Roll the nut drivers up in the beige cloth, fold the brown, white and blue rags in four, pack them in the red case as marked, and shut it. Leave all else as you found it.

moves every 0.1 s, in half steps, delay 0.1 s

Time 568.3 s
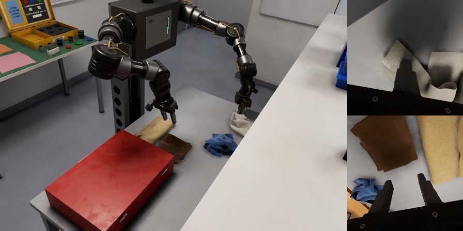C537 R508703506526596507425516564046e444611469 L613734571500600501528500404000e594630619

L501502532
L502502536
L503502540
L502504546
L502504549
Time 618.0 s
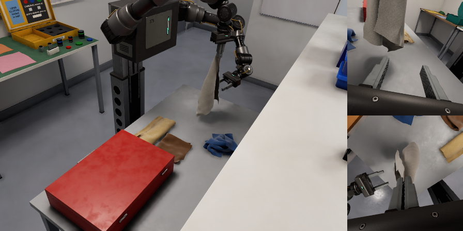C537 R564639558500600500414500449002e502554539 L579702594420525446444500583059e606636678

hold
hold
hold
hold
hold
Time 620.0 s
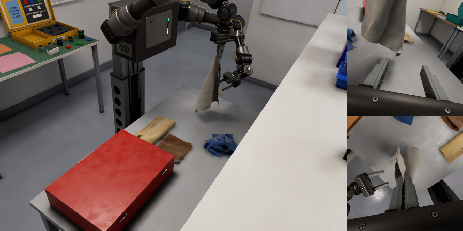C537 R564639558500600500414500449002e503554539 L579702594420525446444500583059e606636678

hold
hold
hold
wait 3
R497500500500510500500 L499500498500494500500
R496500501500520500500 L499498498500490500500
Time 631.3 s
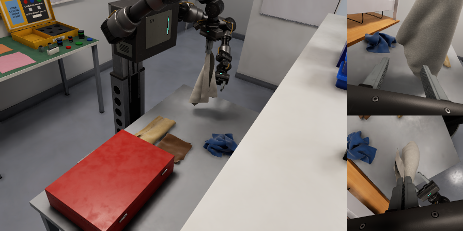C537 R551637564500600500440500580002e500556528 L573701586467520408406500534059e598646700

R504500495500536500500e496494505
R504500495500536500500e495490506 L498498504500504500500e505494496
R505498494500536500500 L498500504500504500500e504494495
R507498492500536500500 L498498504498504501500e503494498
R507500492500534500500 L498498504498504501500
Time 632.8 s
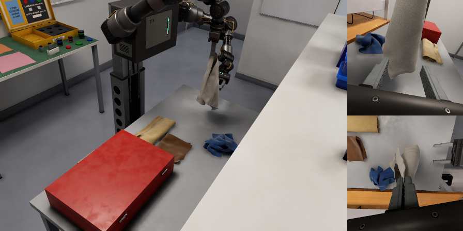C537 R556637559501600500533500594002e501557529 L572700588458519411410500543059e599644699

R506500495500536500500e499496506 L498498501500504500500
R505498494500536500500 L498498501500504500500
R507500492500536500500 L497500500500506500500
R507500492500536500500
R507500492500536500500e502500503 L499498498500504500500
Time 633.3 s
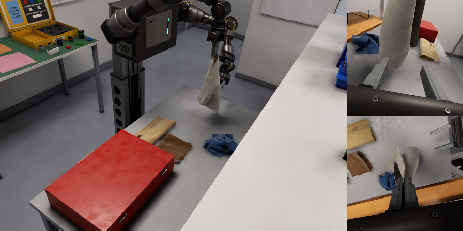C537 R558637558500600500561500579002e501557530 L571700588454518413412500547059e599644698

R507500492500536500500e498494507 L497498500498504501500
R508498494500536500500e499496506 L497498500498504501500
R506500495500536500500e503502500 L497500500500504500500
R505500494500538500500 L497500500500504500500
R507500492500536500500 L497500500500506500500
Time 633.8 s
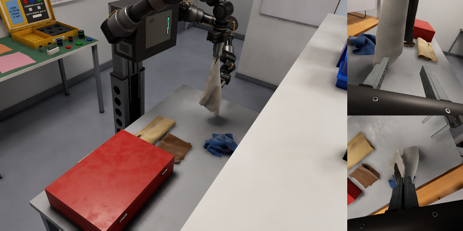C537 R559637556500600500583500556002e502557530 L571700588451518415413500550059e600643696

R507500492500536500500e502502503 L496500498
R505500496500536500500e499496508 L496498498500504500500
R503500498500536500500 L497498500500504500500
R502498496500536500500 L498498501498506501500
R504498495500536500500
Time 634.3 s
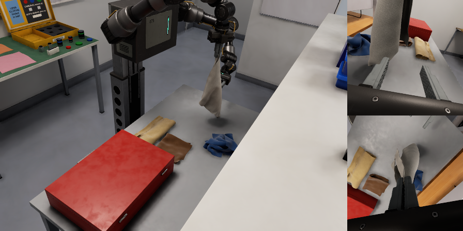C537 R561637555500600500596500526002e502557531 L570700588447518417415500553059e600643695

R502500496500534500500e500498503 L499500498500504500500
R500502497500522500500
hold
R498498501
hold
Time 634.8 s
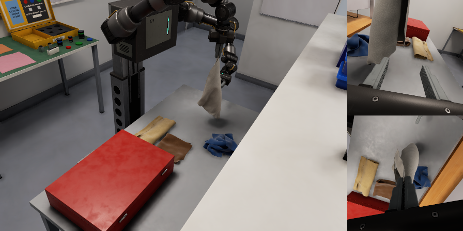C537 R561637554500600500600500507002e502558531 L570700587445517418417500556059e600643694

hold
hold
R500500500
hold
hold
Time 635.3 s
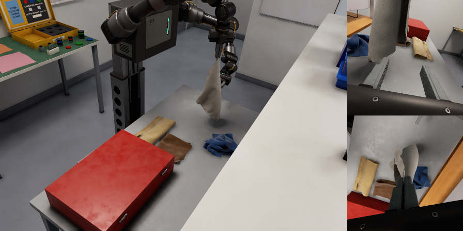C537 R561637554500600500600500507002e502558531 L570700587445517418417500556059e600643694

R500500500500502500500
hold
hold
hold
hold
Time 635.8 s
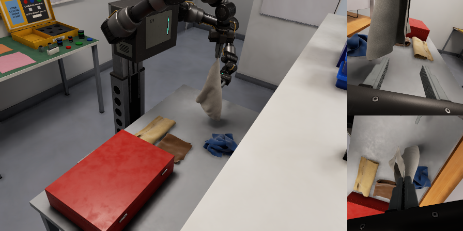C537 R561637554500600500600500506002e502558531 L570700587445517418417500555059e600643694

hold
hold
hold
hold
hold
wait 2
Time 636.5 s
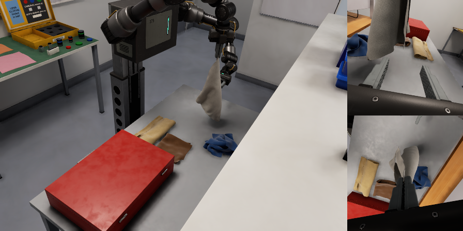C537 R561637554500600500600500506002e502558531 L570700587445517418417500555059e600643694

hold
hold
hold
hold
hold
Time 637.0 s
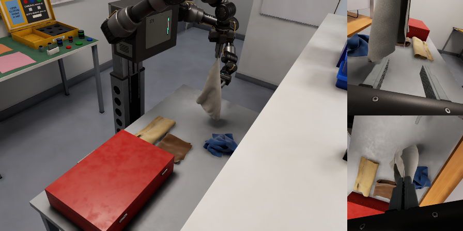C537 R561637554500600500600500506002e502558531 L570700587445517418417500555059e600643694

hold
hold
hold
hold
hold
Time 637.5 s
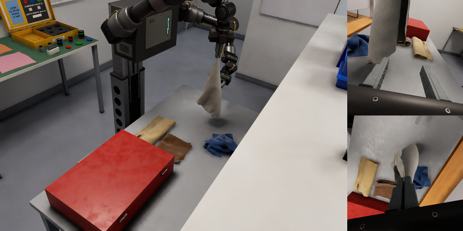C537 R561637554500600500600500506002e502558531 L570700587445517418417500555059e600643694

hold
hold
hold
hold
hold
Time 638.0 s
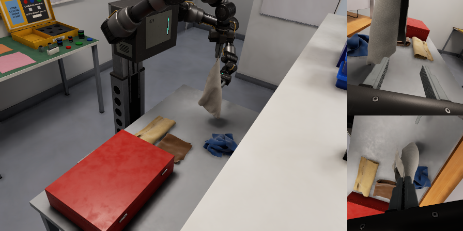C537 R561637554500600500600500506002e502558531 L570700587445517418417500556059e600643694

hold
hold
hold
hold
hold
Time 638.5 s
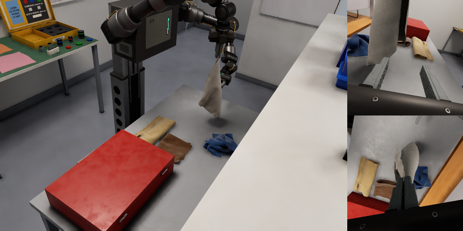C537 R561637554500600500600500506002e502558531 L570700587445517418417500555059e600643694

hold
hold
L492502486497500500495
L481504472494500502488
L473506458494500505500
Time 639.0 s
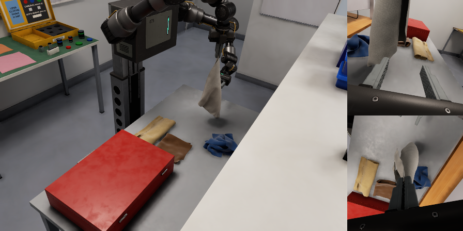C537 R561637554500600500600500506002e502558531 L569700586445516418417501556059e600644693

L467508450495500504482
L464508442495500504500
L461508442495500504494
L464508445495500504500
L466508448494500505494
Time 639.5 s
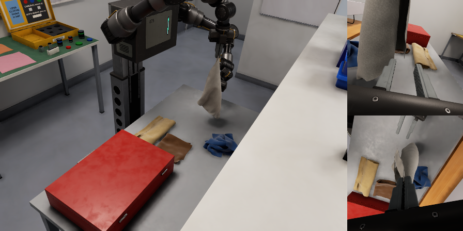C537 R561637554500600500600500506002e502558531 L560702572444510418417500556034e600652682

L473506458492500503500
L480504470494500502500
L491502484
L496500495
hold
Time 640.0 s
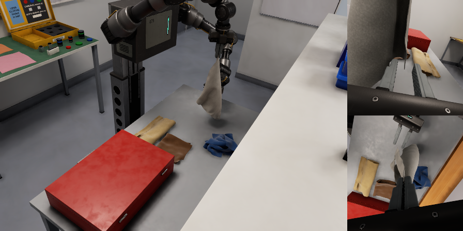C537 R561637554500600500600500506002e502558531 L555703564444505417417501556028e598659674

hold
hold
hold
hold
hold
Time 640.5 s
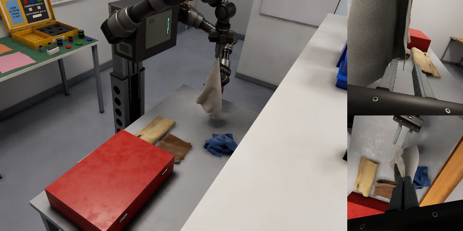C537 R561637554500600500600500506002e502558531 L555703564444505417417501556028e598659674

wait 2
L493500488501500502496
L488500477501500502492
L485500474
L488502477
L493502488
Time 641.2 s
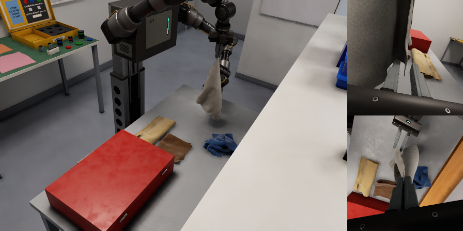C537 R561637554500600500600500506002e502558531 L553703560444505417417500556020e597660671

L496500495
hold
L500500500500500500493
L500500500
hold
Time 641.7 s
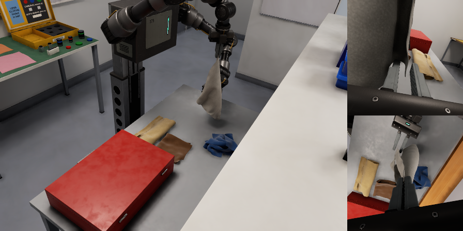C537 R561637554500600500600500506002e502558531 L553703559444505417417500556020e597660669

hold
L500500500500500500495
hold
hold
hold
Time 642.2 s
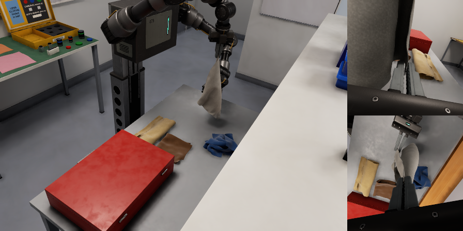C537 R561637554500600500600500506002e502558531 L553703559444505417417500556006e597661669

L498500501500500500493
hold
hold
hold
hold
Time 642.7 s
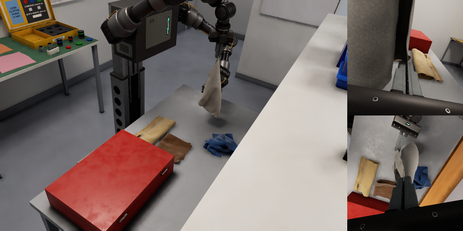C537 R561637554500600500600500506002e502558531 L553703559444505417417500556002e597661669

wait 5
R493502498509506496500 L508496511508500494500e513474508
R486506495517514492500 L516492525516500491500e523450518
R480510490522518489500 L521488534520500487500
R476512488523516488500 L521486542520500487500
R473516490524516489500 L526480548521500484500
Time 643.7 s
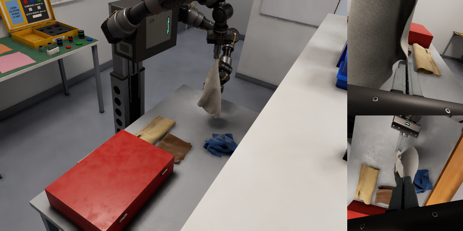C537 R560638554504600507600496500002e499560520 L555702563445513418417499556002e601653673

R471516492523518490500 L528476551521500484500
R474516492523518490500 L528476551519502486500
R473516490523518490500 L527476552520502487500
R474516492523516490500 L523474548520500487500
R475516494523516490500 L520474543522500486500
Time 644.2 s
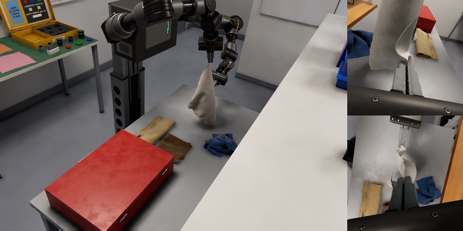C537 R553643551517595526597487482002e487571499 L562697576448536423417500556002e605636684

R476516495524514492500 L517476540522502486500
R479514498524512492500 L516476535522502486500
R480514500527510492500e452548453 L516474535522500486500
R480514500527508492500 L514472535522500486500
R480514500525508494500 L511472534522500486500e500440507
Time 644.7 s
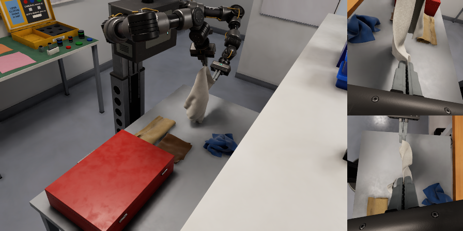C537 R547647550528586543593486467002e475583484 L567690587454556431417500556002e605622691

R481514502524510492500 L511470534524500485500
R481514502524510492500 L508470531524502485500
R481514502525510494500 L507470530522502486500
R481512502525510494500 L506470528522502486500
R482514503525510494500 L503470528524500485500
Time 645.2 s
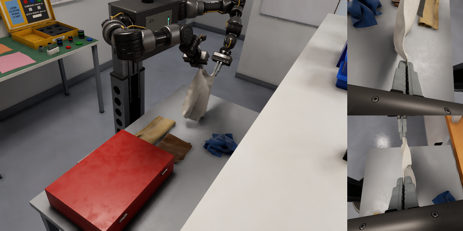C537 R543650550537574556590488458002e464597475 L570684594461572443417500556002e605608692

R484514505526508491500 L501470524524500485500
R485514506526508491500 L498470521522500486500
R483514508524506492500 L497468520524502485500
R482514509524504492500 L496468521525502484500
R478516511523502490500 L492466523525500484500e487426452
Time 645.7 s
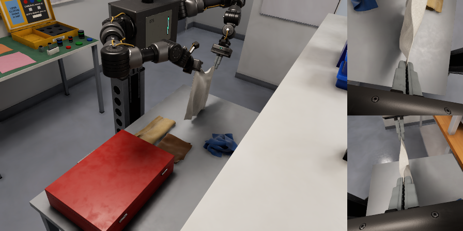C537 R538654552546556569585493448002e452611471 L570675601473587460417500556002e604594687

R478518511524502489500 L490464523525500484500
R478518511524502489500 L488464521525500484500
R478518511524502489500 L488464521525500484500
R481516512523502490500 L491468522525500484500
R484512512523502490500 L493472520525500484500
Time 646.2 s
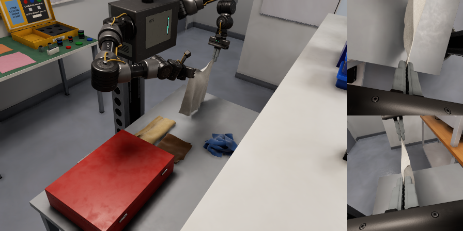C537 R533658554551539577584496446002e442625470 L568667607485596478417500556002e599577675

R487508510523502490500 L495478516525500484500
R489506506523502490500 L497482512524500485500
R494502502515502494500 L498490507516500488500
hold
R501500502
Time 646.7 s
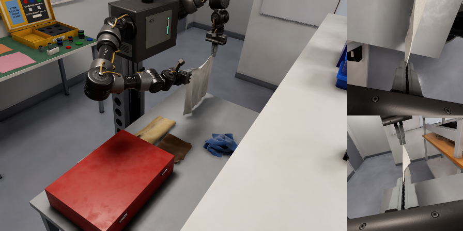C537 R530660556555518581583500444002e435635471 L567661611500600499417500555002e593565661

hold
hold
hold
hold
L496498498
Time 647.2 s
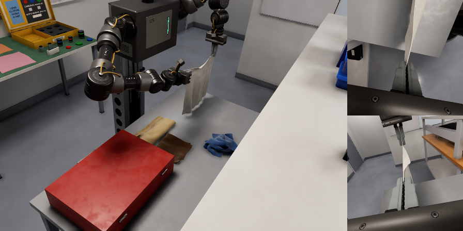C537 R530660557555518581583500444002e435635471 L567661611500600500417501555002e593564661

hold
L500500500
hold
hold
hold
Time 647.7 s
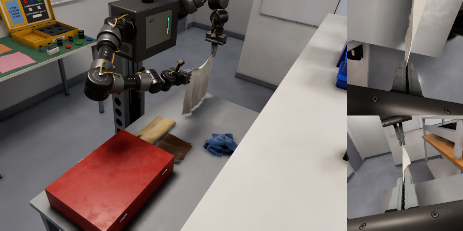C537 R530660557555518581583500444002e435635471 L566661611500600500417500556002e593564660

hold
hold
hold
hold
hold
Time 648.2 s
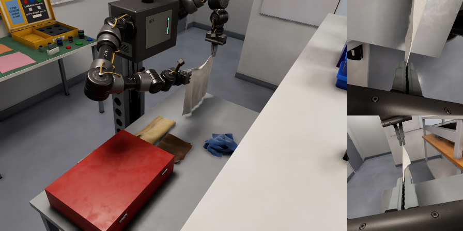C537 R530660557555518581583500444002e435635471 L566661611500600500417501555002e593564660

hold
hold
R500506497 L501508502
R500514497e503500500 L503516500501502502500
R504522495 L504522499
